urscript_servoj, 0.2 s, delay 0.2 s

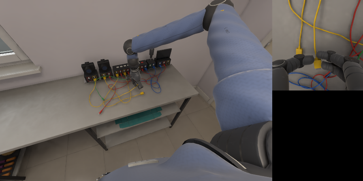R joints 101 36 -119 108 -73 -2 148, 725 -241 49, 3 -14 -99, 98 21 0, 10, tips 0 -20 159, 15 5 160, -15 20 161. Torso joints 759. Base. Head -19 49. Camera 132 -30 711, 62 -21 -76, -32 -95 0
servoj([1.7692, 0.6297, -2.0797, 1.8794, -1.2731, -0.0400, 2.5794])
rq_move(238)
set_thumb([0.000, -0.020, 0.159])
set_index([0.015, 0.005, 0.160])
set_middle([-0.015, 0.020, 0.161])
set_torso([0.759])
set_base([0.000, 0.000, 0.0000])
set_head([-0.3250, 0.8511])

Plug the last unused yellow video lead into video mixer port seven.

servoj([1.8339, 0.6623, -2.1065, 1.8765, -1.2435, -0.0305, 2.2384])
rq_move(255)
set_thumb([0.000, -0.012, 0.155])
set_index([0.015, -0.001, 0.157])
set_middle([-0.015, 0.012, 0.158])
set_torso([0.756])
set_base([0.000, 0.000, 0.0002])
